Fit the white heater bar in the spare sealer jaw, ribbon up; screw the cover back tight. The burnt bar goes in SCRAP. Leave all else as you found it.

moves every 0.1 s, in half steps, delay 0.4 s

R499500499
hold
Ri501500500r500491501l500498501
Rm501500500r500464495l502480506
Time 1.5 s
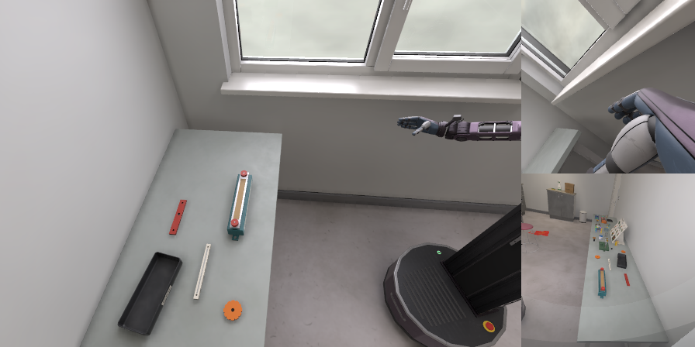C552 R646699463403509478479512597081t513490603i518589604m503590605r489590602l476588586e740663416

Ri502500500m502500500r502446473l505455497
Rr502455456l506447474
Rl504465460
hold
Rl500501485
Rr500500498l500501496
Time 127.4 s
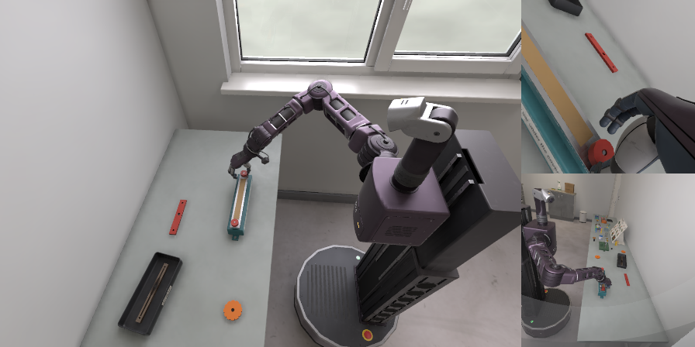C552 R470717418500600500403500477042t513506605i520561605m505561605r492534555l482533550e548653458

R490500531t496507499
R507500532t494503500
R518500526t492499500
R529500514t491495501
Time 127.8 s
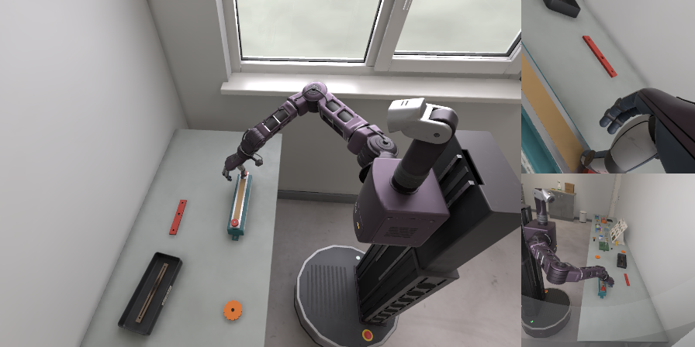C552 R465717419500600500403500477030t521518604i520561605m505561605r492534555l482533550e544653456

R535502503t492490502
R535502488t495487502
R528502475t500485503
R513500464t504486502
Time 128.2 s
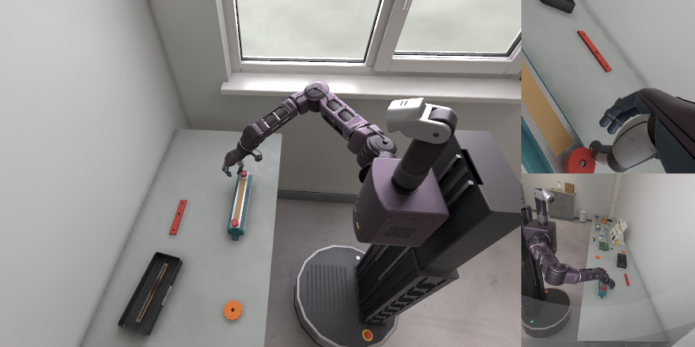C552 R467717424499600500403499477020t512529602i520561605m505561605r492534555l482533550e547653458

R499498460t509491502
R485498465t511497501
R482500474t511504501
R502500482t508509500
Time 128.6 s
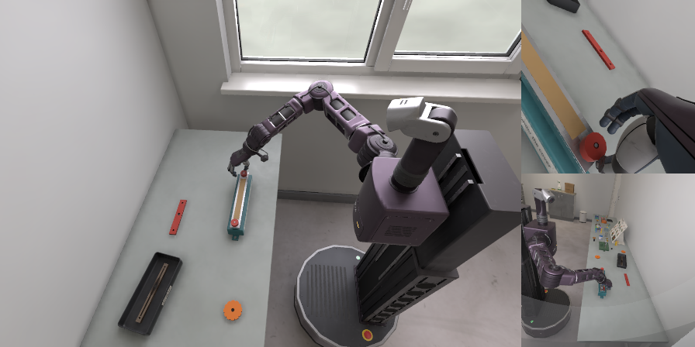C552 R472718422500600500403500477035t503513604i520561605m505561605r492534555l482533550e550654459

R526500493t504513499e519494510
R533498522t500509499
R522498539t497505500r500500501
R510500532
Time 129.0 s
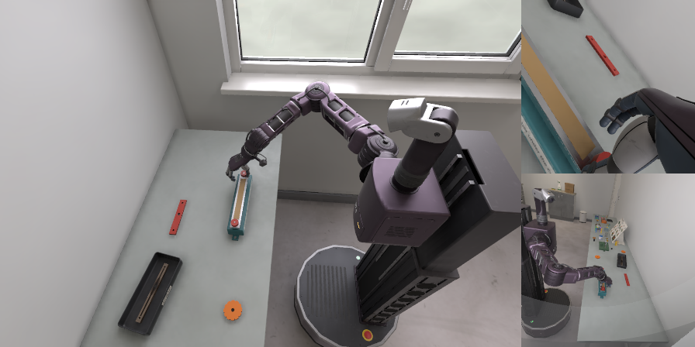C552 R470718417500600500403500477038t516511605i520561605m505561605r492534555l482533550e546654457

R504500513t497500500
hold
hold
Rt500501500m500499500
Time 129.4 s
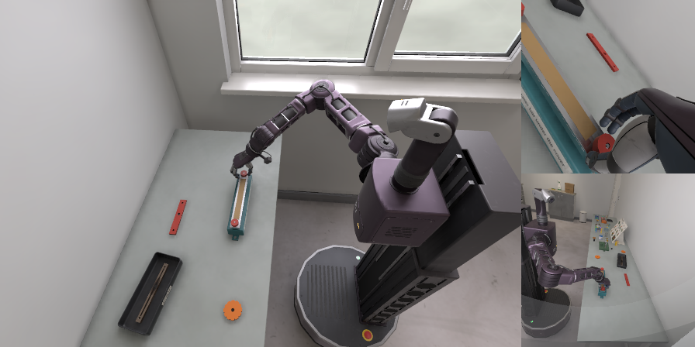C552 R474718423500600500403500477031t514517605i520561605m505561605r492534556l482533550e552653460

Rt501509499i499497500m500496499r500500499l501500499
Rt500502500i500499500m500498500l501500500
Rt501510498i499495499m500494498l501500499
Rt501519494i499491498m500491497r500500497l500500498
Rt502525491i499488497m499489495l500500498
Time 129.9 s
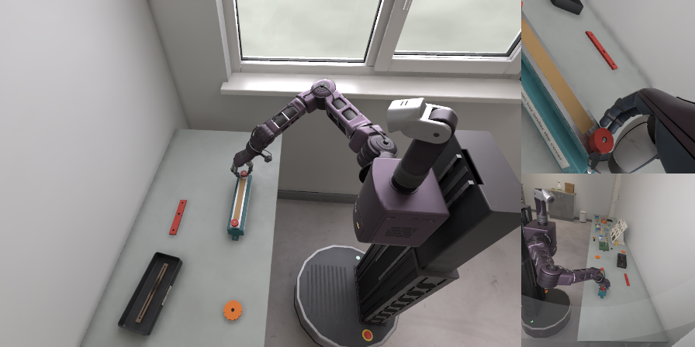C552 R474718423500600500403500477031t513517604i520561605m505561605r492534556l482533550e552653460

R500498497i499491498m499491497l501500498
Rt502524491i499490497m500490496r500500498l501500498
R500498497500512500500m500490497r500500498
R500500497501548499500i499489497r500500498l500500498e493516498
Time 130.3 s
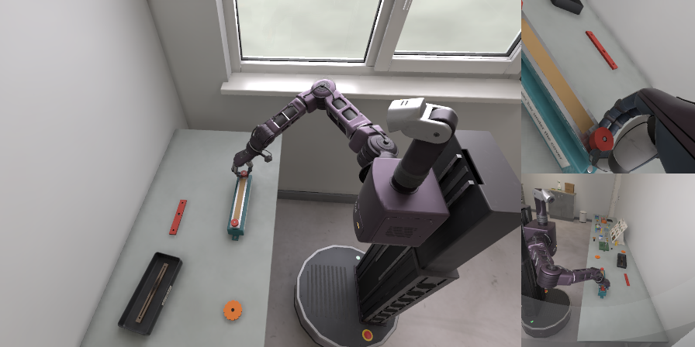C552 R475718423500600500403500477021t513522604i520556604m505556604r492534553l482533548e553653460

R499498496500576500500r500500498l500500498
R497498497500564503500
R499498499500532503500m500489496r500500498l500501498
R499498499
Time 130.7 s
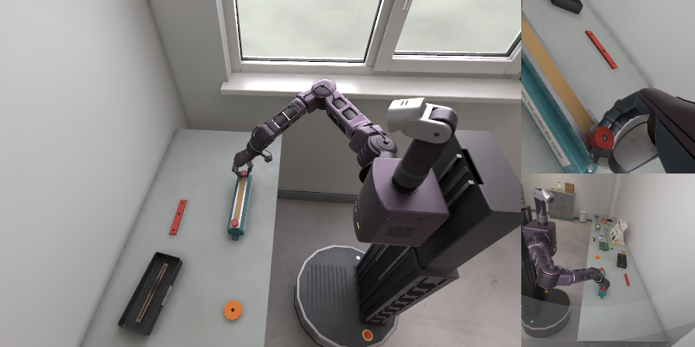C552 R475718423500600500402500482020t513523604i520556604m505556604r492534551l483533546e552654460

hold
hold
Rt505524491r500501499l500501499
hold
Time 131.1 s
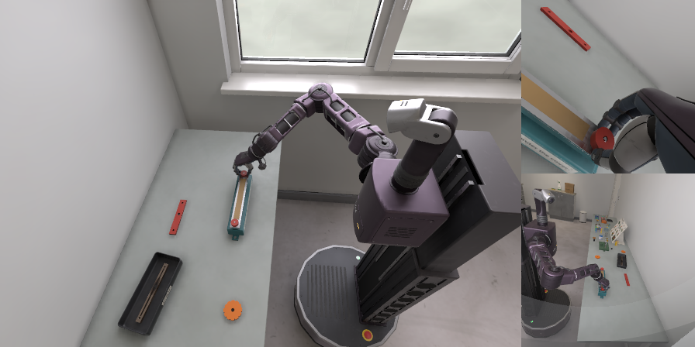C552 R475718423499600500401499517020t512523604i521555604m505555604r492533549l482533544e550656459

R499498499500518500500
R499498499500554497500
R499498499501564499500i498490497r500501499
R499498496500542500500
hold
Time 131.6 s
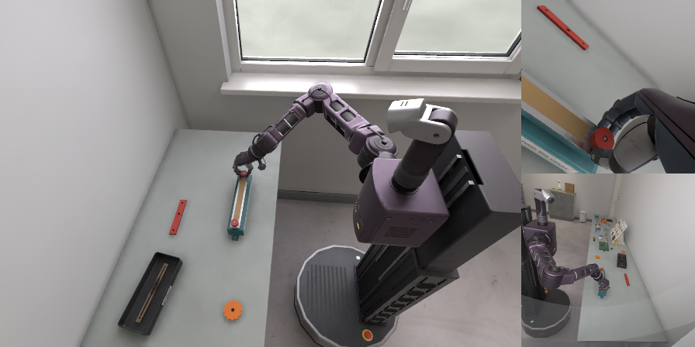C552 R475718423499600500402499518020t512523604i521555604m505555604r492534548l482535543e549656459

hold
R499498499
R499498499501506499500
R500498497501534499500
